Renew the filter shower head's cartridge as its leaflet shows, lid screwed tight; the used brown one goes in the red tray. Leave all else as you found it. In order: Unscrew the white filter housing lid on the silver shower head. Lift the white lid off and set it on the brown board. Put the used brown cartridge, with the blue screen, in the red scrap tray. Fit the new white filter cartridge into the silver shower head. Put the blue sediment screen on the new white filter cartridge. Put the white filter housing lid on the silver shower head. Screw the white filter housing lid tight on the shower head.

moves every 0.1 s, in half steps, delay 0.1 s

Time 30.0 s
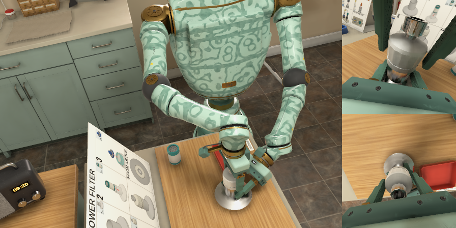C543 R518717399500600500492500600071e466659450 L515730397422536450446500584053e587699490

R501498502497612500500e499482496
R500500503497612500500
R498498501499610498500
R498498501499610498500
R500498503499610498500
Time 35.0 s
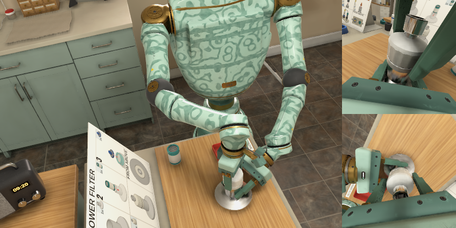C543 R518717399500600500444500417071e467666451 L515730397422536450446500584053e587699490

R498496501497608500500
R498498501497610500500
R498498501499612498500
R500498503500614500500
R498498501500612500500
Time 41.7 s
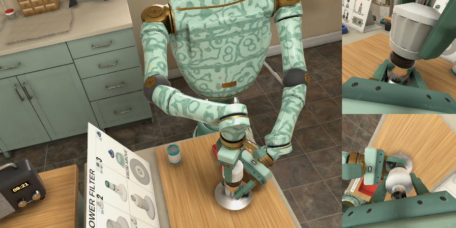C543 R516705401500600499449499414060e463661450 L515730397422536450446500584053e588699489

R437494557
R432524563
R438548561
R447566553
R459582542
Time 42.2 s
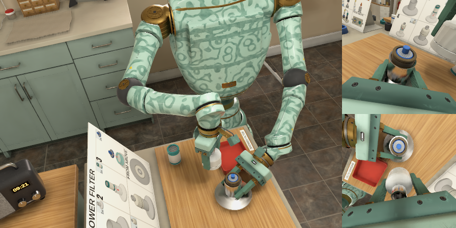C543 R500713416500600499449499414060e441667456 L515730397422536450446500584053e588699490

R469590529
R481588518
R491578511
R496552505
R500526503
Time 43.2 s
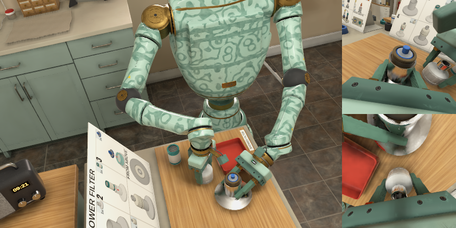C543 R495736420500600500449500414060e438680463 L515730397422536450446500584053e588699490

hold
hold
R500498503
R500494503
R498480501
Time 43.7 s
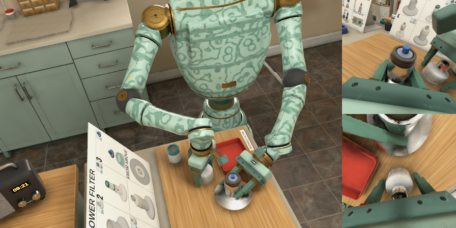C543 R495736420500600500449500414076e438680463 L515730397422536450446500584053e588699490

R500462500
R500448500
R500442500500500500497
R505434497
R512426489500500500495
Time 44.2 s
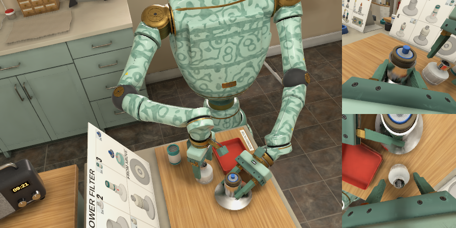C543 R496723420500600500449500414073e436673460 L515730397422536450446500584053e588699490

R525426477
R537432466500500500496
R549446455
R556462448
R563478443
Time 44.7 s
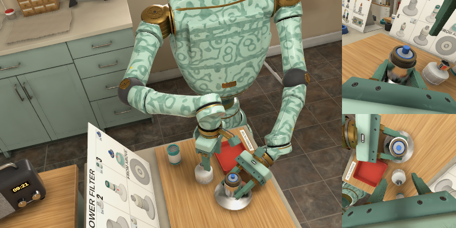C543 R506707410500600500449500414066e449663452 L515730397422536450446500584053e588699490

R559490445498500501500
R545504460
R529512475498500501497
R513510488
R505504494
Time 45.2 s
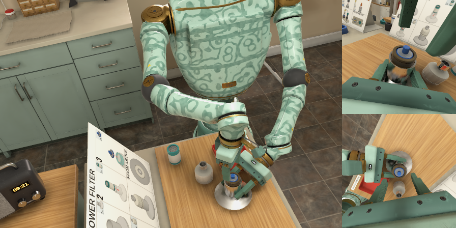C543 R517707400499600501449500414063e466661450 L515730397422536450446500584053e588699490

R502502499
R500500500499500498500
hold
hold
hold
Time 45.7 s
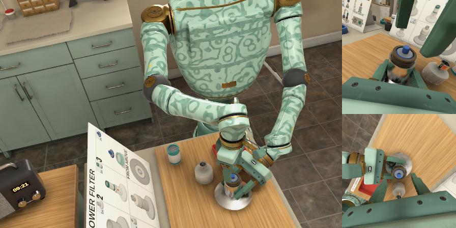C543 R517708399500600500449500414063e466661450 L515730397422536450446500584053e588699490

R501522502
R503542500
R503544500
R501532502
R501516502
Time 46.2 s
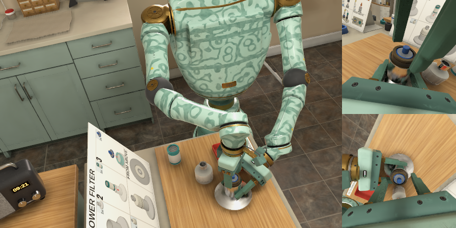C543 R517716399500600500449500414063e467666451 L515730397422536450446500584053e588699490

R501504502
hold
R498498501500500500460
R498498501500500500460
R498498501500500500460
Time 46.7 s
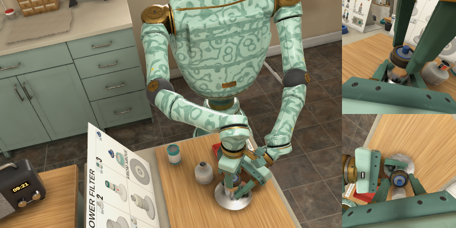C543 R517717399500600500449500414043e467666451 L515730397422536450446500584053e588699490

R501498502500500500490
R501498502500500500490
R501498502500500500490
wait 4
R498474501
R498446501
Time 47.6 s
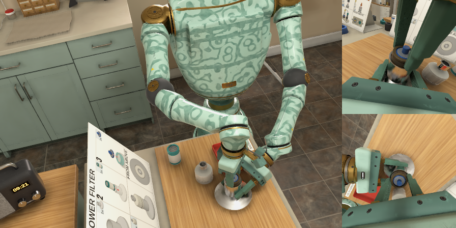C543 R517715399500600500449500414043e467665451 L515730397422536450446500584053e588699490

R500426500
R500424507
R493442535
R487464568500500500500
R486488591
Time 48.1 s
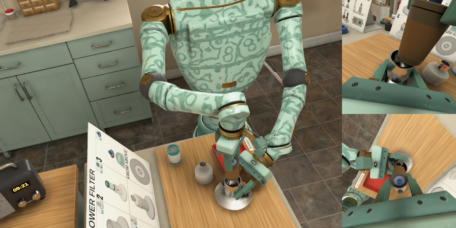C543 R516699406500600499449499414043e459658450 L515730397422536450446500584053e588699490

R496502601
R511514602
R522524597
R531540588502500499500
R535552573
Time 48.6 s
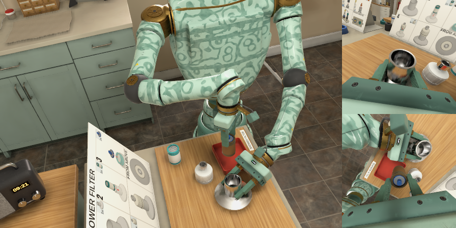C543 R519704431500600499449499414043e451661451 L515730397422536449446500584053e588699490

R526554550
R513542525
R505526511
R502512506
hold
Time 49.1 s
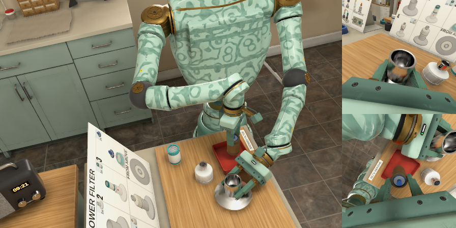C543 R523714438500600500449500414043e453668453 L515730397422536450446500584053e588699490

hold
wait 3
R501516502
R501532502
R501536502
R501528502
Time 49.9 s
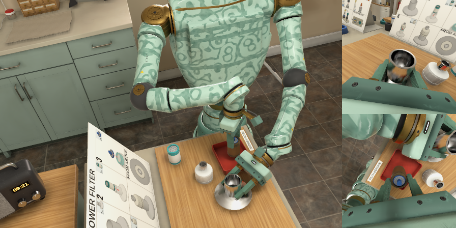C543 R523719438500600500449500414043e454672454 L515730397422536450446500584053e588699490

R500520503
R498514501
R498508501
hold
hold
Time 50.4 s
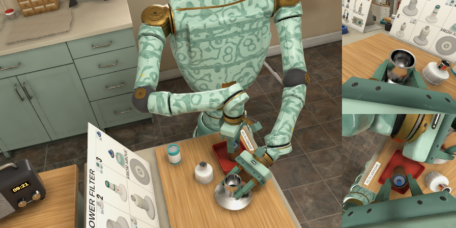C543 R523723438500600500449500414043e454674455 L515730397422536450446500584053e588699490

R501500502500500500517
hold
hold
R498500501
R498484501
R500456500
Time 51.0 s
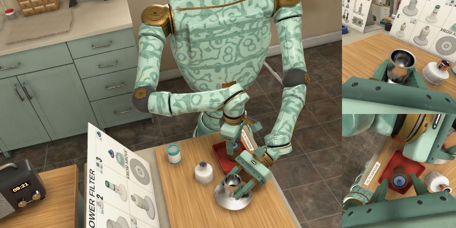C543 R523724438500600500449500414060e453674455 L515730397422536450446500584053e588699490

R484444502
R452456505
R423476506500500500503
R411488507e418496526
R407494507e418500534
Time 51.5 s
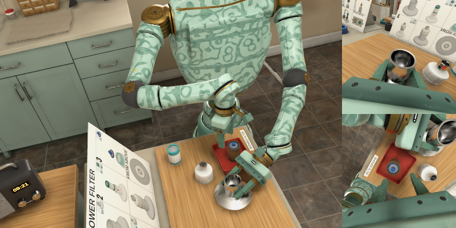C543 R512713439501600499449500414063e440668457 L515730397422536450446500584053e587699490

R404498507
R403502508
R403504508
R405506508501500502503
R408510509
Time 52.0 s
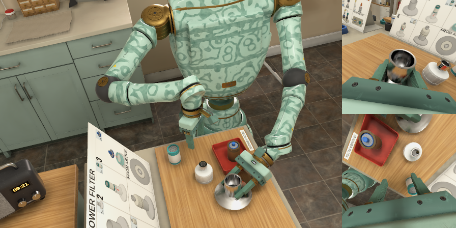C543 R486713441501600499449500414065e418666469 L515730397422536450446500584053e587699490

R421514507
R446516504
R470514502
R484508502
R494502502
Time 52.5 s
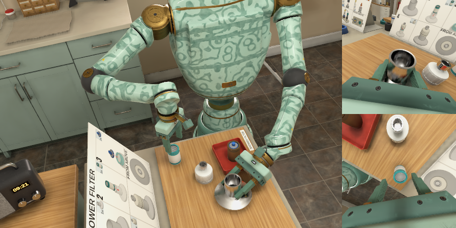C543 R471717442500600499449500414066e409665478 L515730397422536450446500584053e587699490

hold
hold
hold
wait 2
R497516502
R497532502
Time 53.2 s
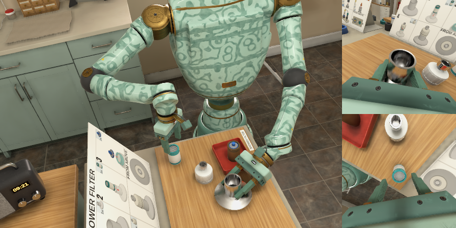C543 R470719442500600499449500414066e408666479 L515730397422536450446500584053e587699490

R498532504
R500524503
R501514502500500500500
R501504502
hold
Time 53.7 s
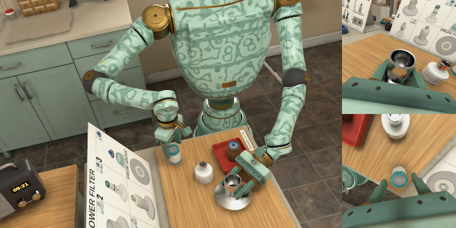C543 R470724442500600500449500414066e409669480 L515730397422536450446500584053e587699490

R498498501500500500460
R498498501500500500460
R500498500500500500460
R501498502500500500490
R501498502500500500490
R501498502500500500490
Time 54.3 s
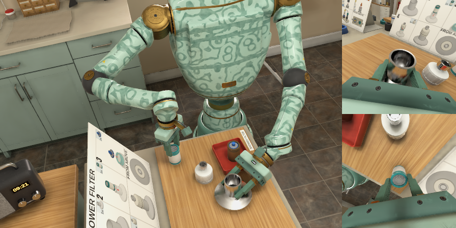C543 R470724442500600500449500414043e409668480 L515730397422536450446500584053e587699490

hold
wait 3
R503474498
R509448491
R525432480
R542426465
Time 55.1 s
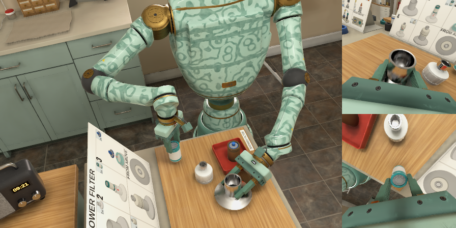C543 R473715440500600500449500414043e411665476 L515730397422536449446500584053e587699490

R552434453
R559446445
R565458444
R570466440
R572474439
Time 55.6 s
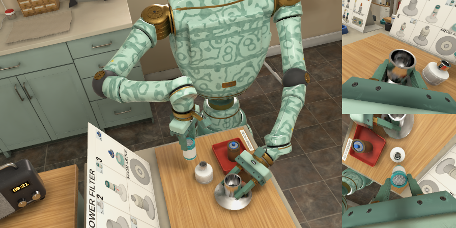C543 R489702425500600501449501414043e428659460 L515730397422536450446500584053e587699490

R572478436
R572484436497500500500
R572490436
R574496438
R570502440
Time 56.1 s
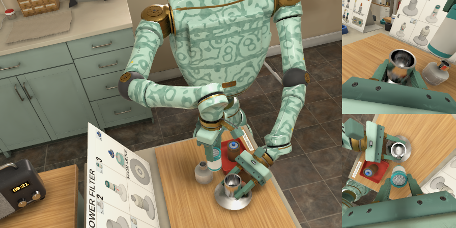C543 R508698408500600501449501414043e452657450 L515730397422536450446500584053e587699490

R556508451
R539512465
R520510483497500500500
hold
hold
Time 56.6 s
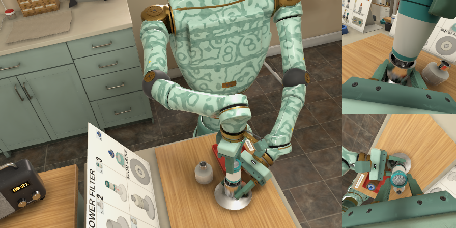C543 R518700399500600500449500414043e466657449 L515730397422536449446500584053e587699490

hold
hold
hold
R498516501
R498534501
R498544501
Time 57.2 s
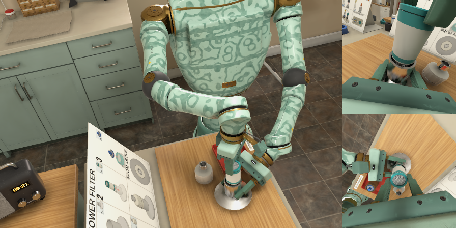C543 R517704399500600500449500414043e466659450 L515730397422536450446500584053e587699490

R500544503
R500542503
R501540502
R501532502
R501522502
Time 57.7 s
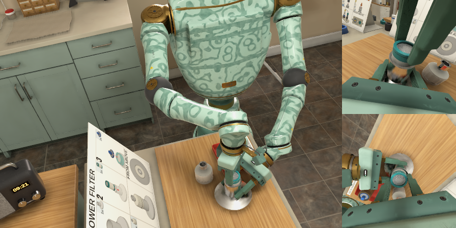C543 R517716399500600500449500414043e467665451 L515730397422536450446500584053e587699490

R501508502
hold
R500502503
hold
R500502503500500500517
hold
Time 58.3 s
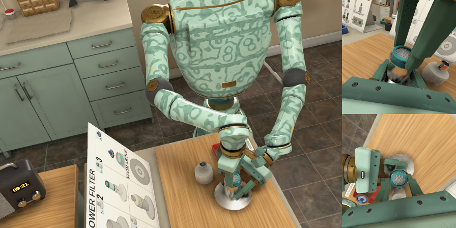C543 R517717399500600500449500414045e467666451 L515730397422536450446500584053e587699490

hold
hold
R500494500
R500480500
R502464506500500500496
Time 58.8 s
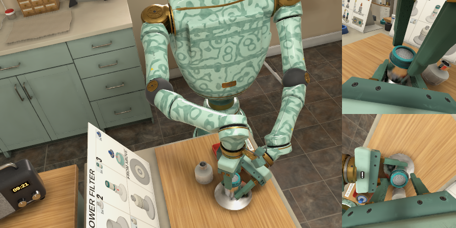C543 R517715399500600500449500414060e467665451 L515730397422536450446500584053e587699490

R505462531
R509470557500500500492
R511484578
R513492587500500500492
R512500592
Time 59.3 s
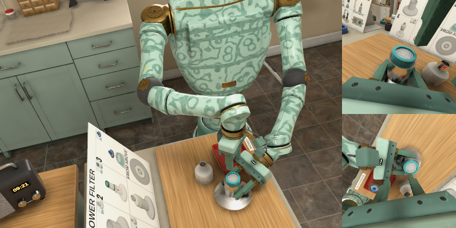C543 R520709414500600499449499414040e458665451 L515730397422536450446500584053e587699490

R513504591503500500494
R513512591
R512518582
R510522562
R507522537
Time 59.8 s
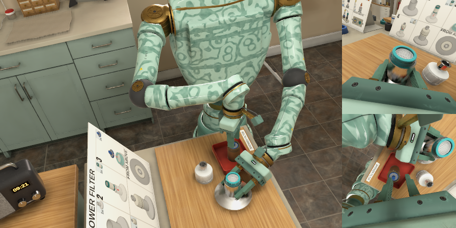C543 R523713436500600500449499414034e454667453 L515730397422536450446500584053e587699490

R504516519
R501506509
R499502506
hold
hold
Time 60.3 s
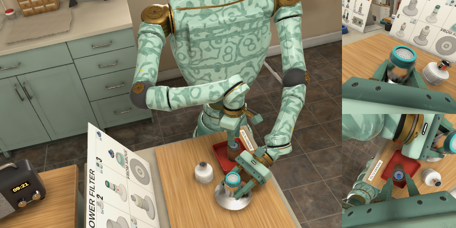C543 R523715438500600500449500414034e453668453 L515730397422536450446500584053e587699490

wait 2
R501508502
R501520502
R501522502
R501518502499500498500
hold
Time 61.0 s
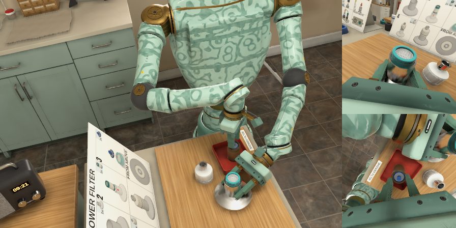C543 R523719438500600500449500414034e454671454 L515730397422536450446500584053e587699490

hold
hold
R498500501500500500466
hold
hold
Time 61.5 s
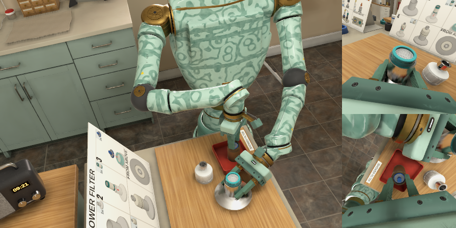C543 R523720438500600500449500414011e453672455 L515730397422536450446500584053e587699490

R501498502
hold
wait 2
R500488500
R499474498
R496456481
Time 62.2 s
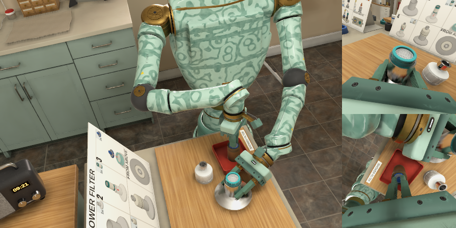C543 R523718438500600500449500414010e453670454 L515730397422536450446500584053e587699490

R494448457
R491454433
R486470419498500501500
R486482412e524494495
R485490410498500501500e534502496
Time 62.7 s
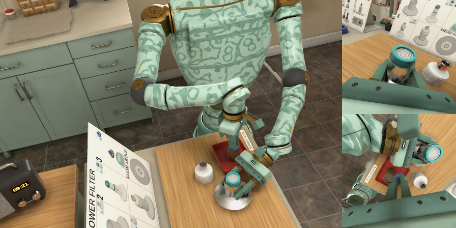C543 R521708422500600500449500414010e457663451 L515730397422536450446500584053e587699490

R485498410e538498495
R486504414
R491510435
R494514457
R498510480
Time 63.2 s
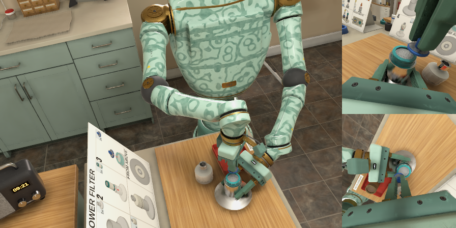C543 R518709401500600501449501414010e466663450 L515730397422536450446500584053e587699490

R499504491
hold
hold
hold
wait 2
R498506501
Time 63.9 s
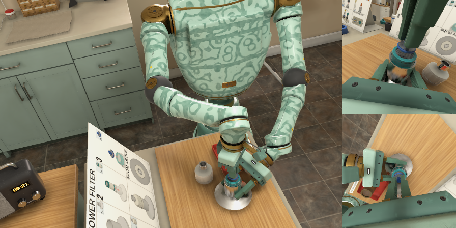C543 R517710399500600500449500414010e467663450 L515730397422536450446500584053e587699490

R498514501
R500518503
R500516503
R500508503
hold
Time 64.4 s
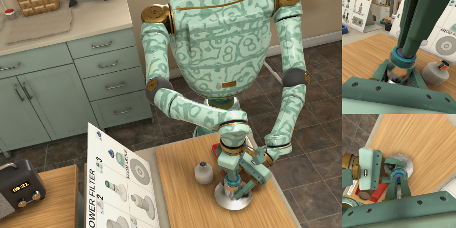C543 R517713399500600500449500414010e467665451 L515730397422536450446500584053e587699490

hold
R501502502501500502518
hold
hold
R498498501
R498490501
